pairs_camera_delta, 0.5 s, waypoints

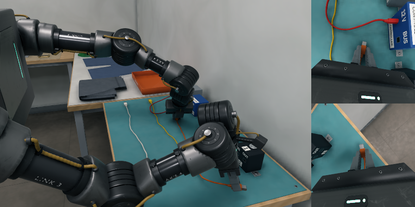R 214 215 621, 34 88 33, -23 42 -88, 14. L 96 60 1056, -2 49 87, 100 -2 3, 14. Base. Camera 522, 0 -90 -43

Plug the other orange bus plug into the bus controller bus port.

R: position x=-3 y=-15 z=+9 rotation rx=+0.0 ry=-3.1 rz=-1.4 grip=-14 | L: position x=+0 y=-27 z=-9 rotation rx=+0.1 ry=+7.9 rz=+3.8 grip=-14 | base forward=+0 left=+0 turn_left=+0.0
